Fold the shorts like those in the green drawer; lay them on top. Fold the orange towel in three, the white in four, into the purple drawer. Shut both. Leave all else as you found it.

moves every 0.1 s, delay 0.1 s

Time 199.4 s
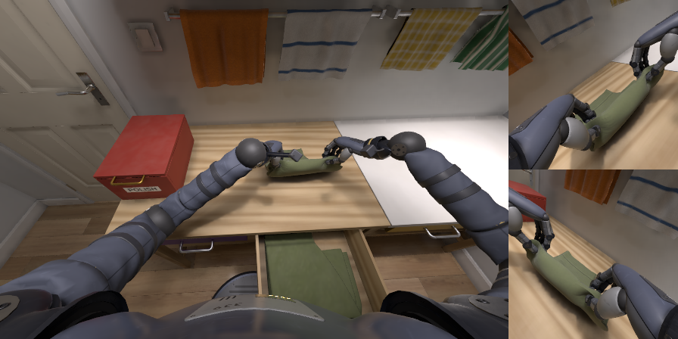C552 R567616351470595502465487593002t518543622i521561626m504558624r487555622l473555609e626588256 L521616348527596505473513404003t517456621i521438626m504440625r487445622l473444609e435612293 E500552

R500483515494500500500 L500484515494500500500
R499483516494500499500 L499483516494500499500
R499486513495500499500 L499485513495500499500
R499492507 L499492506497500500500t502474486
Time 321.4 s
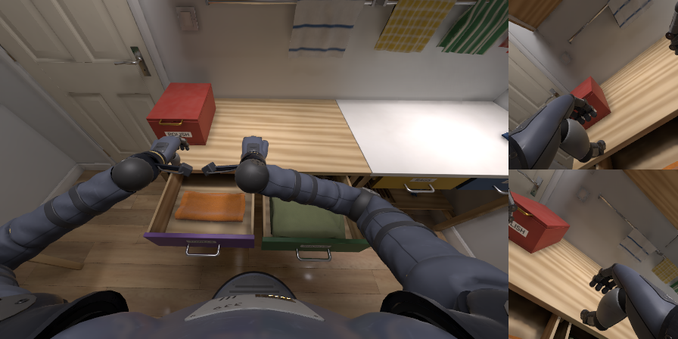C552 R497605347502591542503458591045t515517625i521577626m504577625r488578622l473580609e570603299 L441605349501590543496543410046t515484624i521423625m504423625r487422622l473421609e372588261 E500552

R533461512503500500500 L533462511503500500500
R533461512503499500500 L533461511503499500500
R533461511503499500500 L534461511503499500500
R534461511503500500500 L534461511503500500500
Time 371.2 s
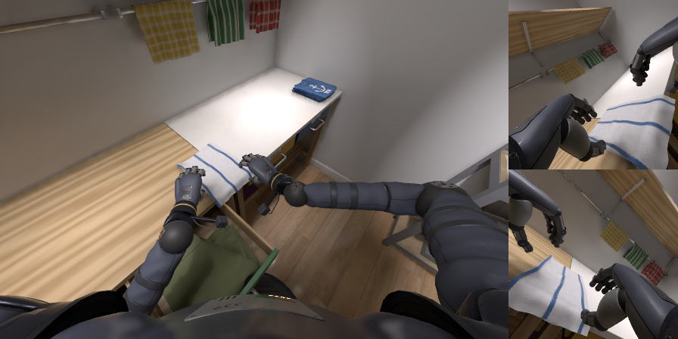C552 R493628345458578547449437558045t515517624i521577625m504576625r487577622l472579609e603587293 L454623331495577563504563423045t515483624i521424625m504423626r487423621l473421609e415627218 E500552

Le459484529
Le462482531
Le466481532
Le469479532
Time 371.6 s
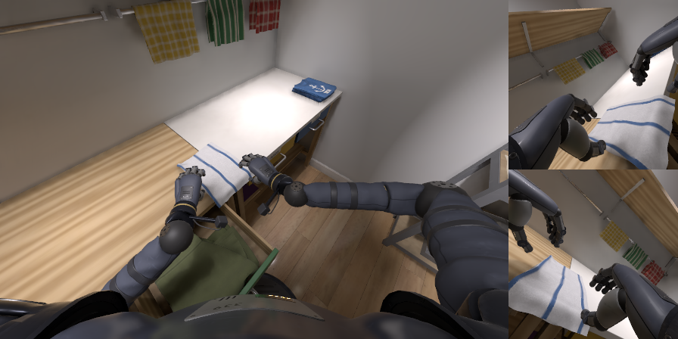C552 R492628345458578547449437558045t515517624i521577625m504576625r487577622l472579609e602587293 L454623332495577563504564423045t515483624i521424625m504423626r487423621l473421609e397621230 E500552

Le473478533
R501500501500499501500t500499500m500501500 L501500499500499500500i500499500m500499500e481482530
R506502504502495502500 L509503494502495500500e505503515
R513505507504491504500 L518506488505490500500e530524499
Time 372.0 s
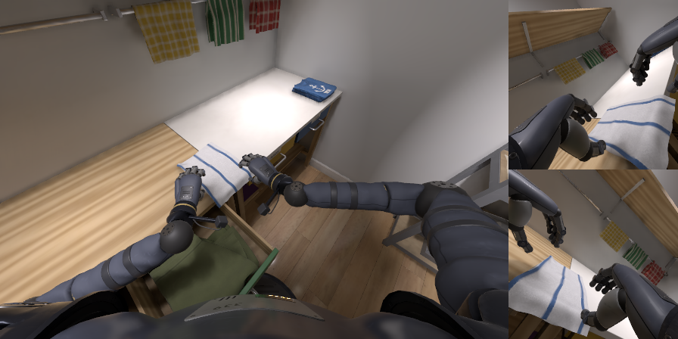C552 R492628346457577546449437558045t515517624i521577625m504577625r487577622l472579609e603587293 L454623331495577563505564423045t515483624i521423625m504423626r487423621l473421609e387612243 E500552

R515508507505489505500 L524509485506487501500e543532491
R513509505504489505500 L523511486506487502500
R508508504503492504500e501531471 L517512491505490502500
R505508503502494503500e495534471 L511511494503492501500
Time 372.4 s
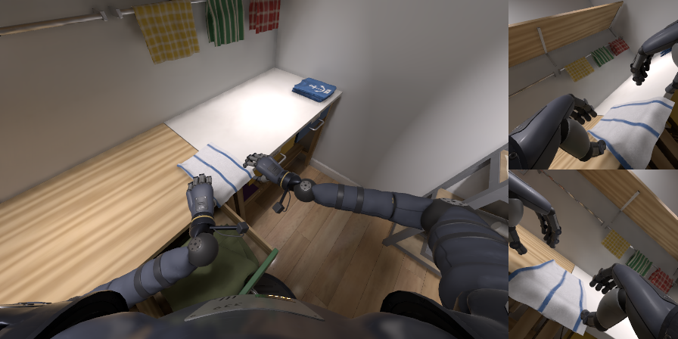C552 R497630348445571544445430546046t515516624i521577625m504577625r487577622l472579609e606594284 L461627326483572568516570430046t515483624i521423625m504422626r487423621l473421609e401623241 E500552

R500504501503494503500e484543465 L509509495503493501500
R504507502502496502500e474552456 L510509494503493501500
R511510503502495503500e465550455 L514512493504491502500
R513514505503493504500 L518516492505489502500
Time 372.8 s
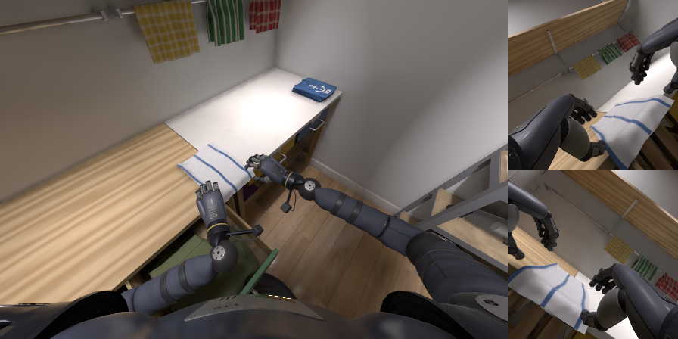C552 R498633349439568541445426539046t515516624i521577625m504577625r487577622l472579609e601612269 L466631324474568569523574436046t515483624i521423625m504422626r487423621l473421609e412628239 E500552

R509512505504492505500 L517517493505489502500
R506511505503493504500 L514517495504491502500
R501512504502495503500 L508517498503493501500
R497513504502497502500 L502516501502496501500
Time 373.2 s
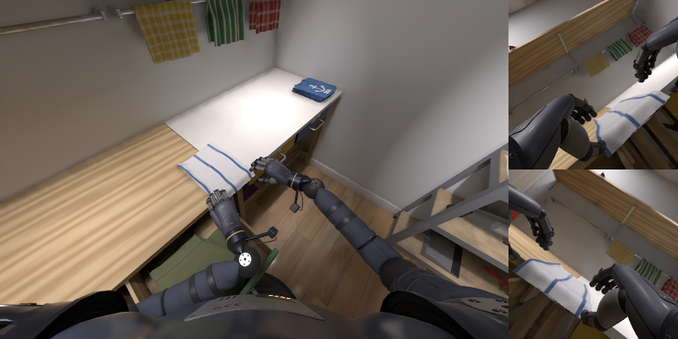C552 R502638350431562537445422530046t515516624i521577625m504577625r487577622l472579609e588623260 L472637321462562569529579446046t515483624i521423625m504422626r487423621l473421609e425632238 E500552

R494514505 L497516505501498500500
R492513505 L495514507
R495508503 L497509505
hold
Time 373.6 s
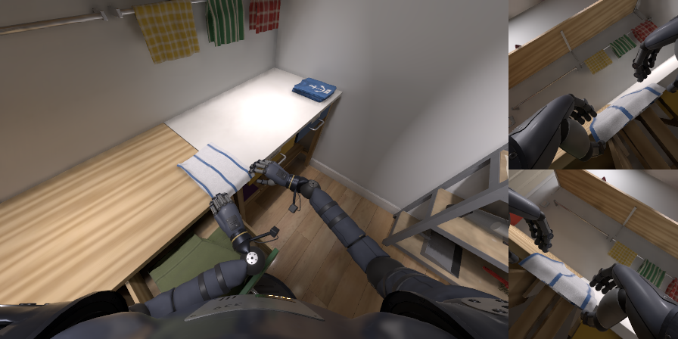C552 R500644352429560536446420527046t515516624i521577625m504577625r487577622l472579609e582625261 L472644322459560568531580449046t515483624i521423625m504422626r487423621l473421609e428633238 E500552

R500500500
hold
Rt500498500i500502500m500502500r500503500l500503500 Lt500502500i500498500m500498500r500498500l500497500
R498501500 L498501500
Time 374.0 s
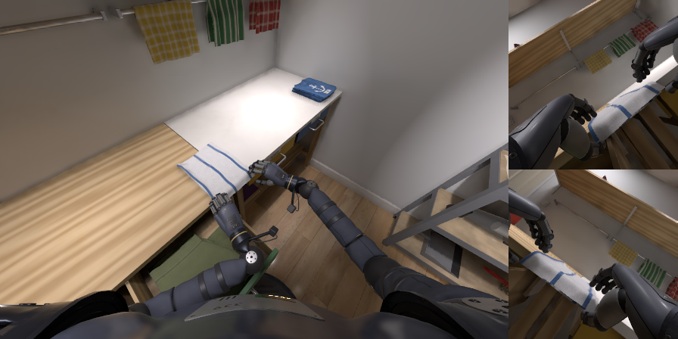C552 R499645353429560536446420527046t515516624i521577625m504577625r487577622l472579609e581625261 L472645323459560568531580449046t515483624i521423625m504422626r487423621l473421609e428633238 E500552

R497501500t500496500i500504500m500504500r500504500l500504500 L497501501t500504500i500496500m500497500r500496500l500496500
R496501500 L497501501
R495501500t500496500i500504500m500503500r500503500l500503500 L497501501t500504500i500497500m500497500r500496500l500497500
R495502500m500502500r500503500 L496502501t500503500i500498500m500497500
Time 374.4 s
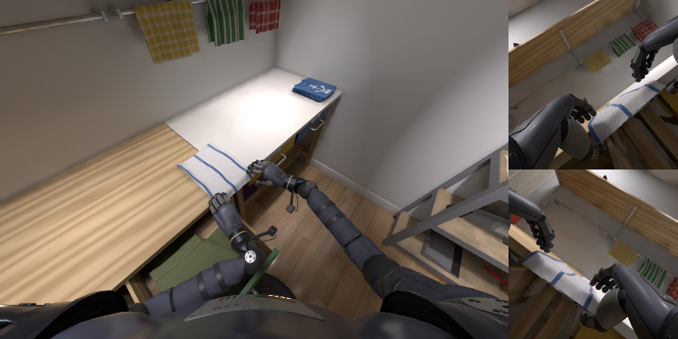C552 R499645353429560536446420527053t515513624i521580625m504581625r487581622l472584609e580626261 L471645323459560568531580448052t515487624i521419625m504420626r487419621l473416609e427633238 E500552

R495502500t500497500i500503500m500503500r500504500l500503500 L496502502t500503500i500497500m500497500r500497500l500497500
R494503501t500497500i500503500m500503500l500503500 L495502503t500503500i500497500m500497500r500497500
R492503502t500497500i500503500m500504500r500503500l500503500 L495503505t500503500i500497500m500497500r500497500l500497500
R491504502t500496500i500503500r500503500 L494504506t500504500i500497500m500496500r500496500
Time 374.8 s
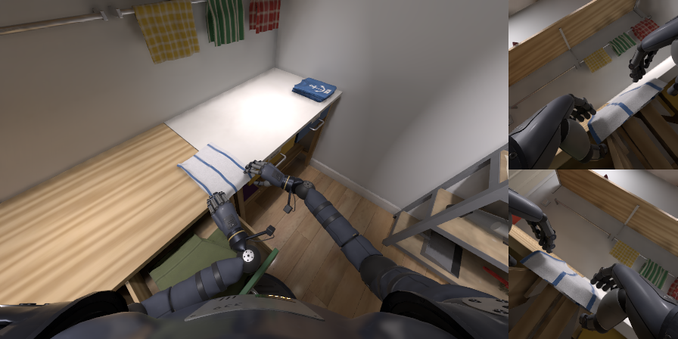C552 R496646353429560536446420527059t515510624i521584625m504584625r487585622l472587609e579626262 L469646324459560568531580448059t515490624i521416625m504416626r487416621l473413609e426633238 E500552

R491503503l500501500 L494504506l500498500
R491503504 L493503506
R491501504 L493501507
R491501504 L493501507
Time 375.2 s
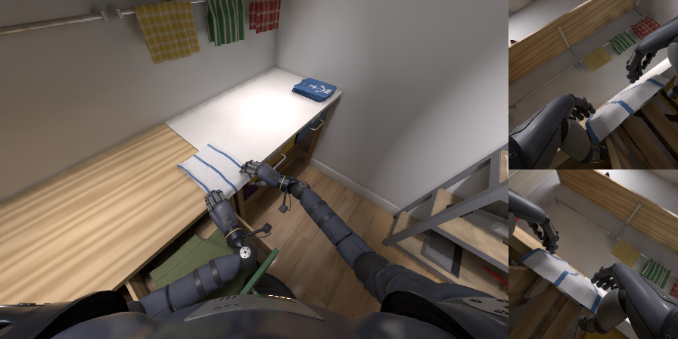C552 R492648354429560536446420527065t515506624i521587625m504587625r487588622l472589609e575626264 L467648326459560568531580448066t515494624i521413625m504413626r487412621l473411609e425632239 E500552

R491501505 L493501506
R492501505 L493501506
R492500506 L493500507
R493499506 L493500507
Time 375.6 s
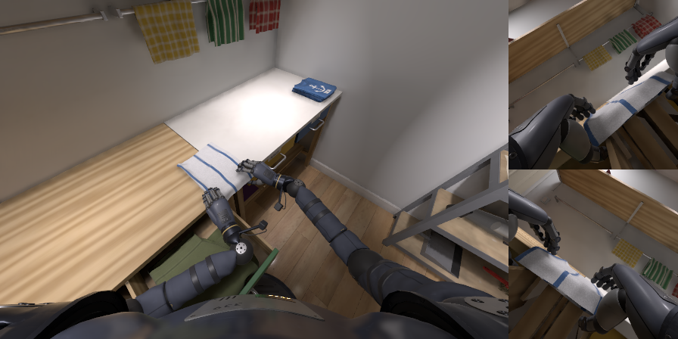C552 R489648356429560536446420527066t515506624i521587625m504587625r487588622l472589609e572626266 L464648329459560568531580448066t515494624i521413625m504413626r487412621l473412609e423632240 E500552

R494499505t500501500r500499500 L494499506t500499500i500501500r500504500l500502500
R497498502 L497497502m500501500r500501500l500499500e496499504
R501496499t500502500r500496500l500497500 L501496499m501500500r500503500l499500500
R503495498t501506500i500497500m501498500r500494500l500494500 L503495497t500495500i500503500m500502500r500505500l499502499
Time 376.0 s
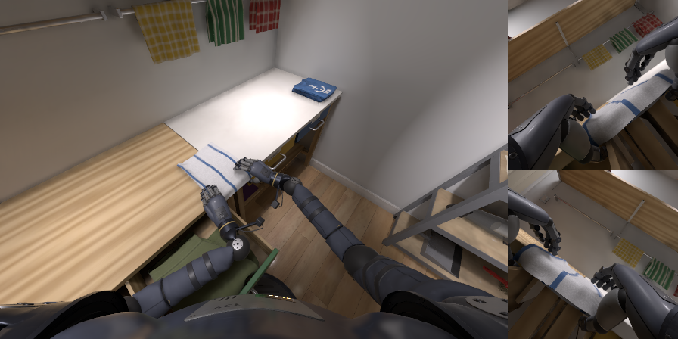C552 R486648358429561536446420527065t515507624i521587625m504587625r487587622l472589609e570626268 L461647332459560568531580448065t515493624i521414625m504413626r487414621l474415610e421631242 E500552

R503495498t500503500m500497500r500497500l500499500 L503495497t500497500m500503500r500502500l499499499
R503495498t500505500m500498500r500496500l500497500 L503495497t500495500i500503500m500502500r500504500l500503499
R503494498t501512500i500494500m500496500r500497500l500497500 L502495497t501488499i499507500m500504499r500504500l500503499
R503494498t501520498i500490499m500494499r500496500l500495500 L502495497t500498500i500501500m500501500l500504500
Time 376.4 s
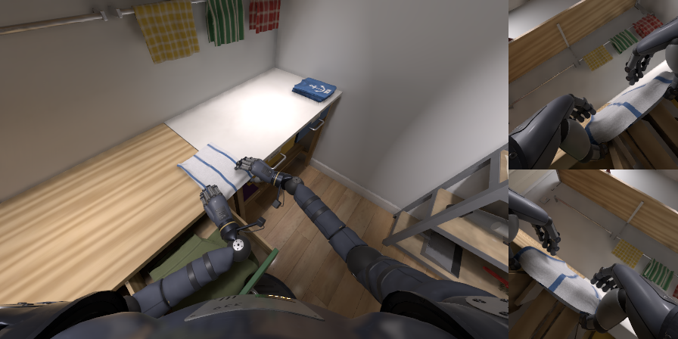C552 R487646357429560536446420527060t515510624i521584625m504584625r487583622l472586609e572626268 L463645331459560568531580448059t515490624i521417625m504415626r487417621l473415609e421631242 E500552

R502494498t501513499i500493500m500496500r500497500l500497500 L502495498t500493500i500505500m500504500r500504500l500504500
R501495499t500506499m500496500r500495500l500495500 L502495499t499503500i501500500m500503500r500499500l500499500
R500494499t498495500i500502500m500499500r501500500l500500499 L503495500t499500500i500502500m500504500r501500500l499500500
R501495499t498493500i500502500m500499500r500501500l500501500 L503495500t500502500m500503500r500499500l500499500
